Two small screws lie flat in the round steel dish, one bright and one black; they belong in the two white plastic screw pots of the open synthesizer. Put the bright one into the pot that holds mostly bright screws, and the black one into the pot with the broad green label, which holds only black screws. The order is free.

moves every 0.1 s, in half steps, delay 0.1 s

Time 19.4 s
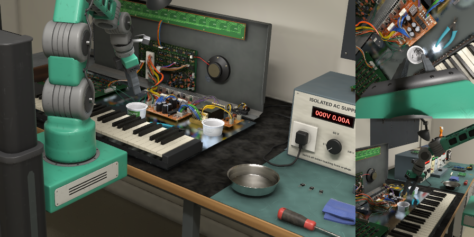C522 R467670748520594529542519411046e434563649

hold
hold
hold
hold
hold
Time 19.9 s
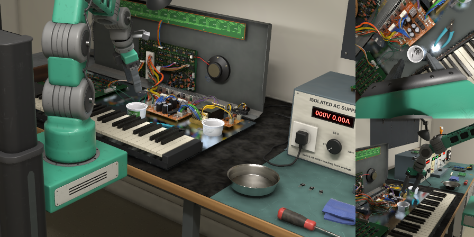C522 R467668748520594529542518411070e434563647

hold
hold
hold
hold
hold
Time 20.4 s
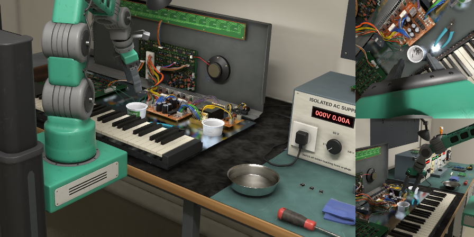C522 R467668748519594528542518411070e434563647

done
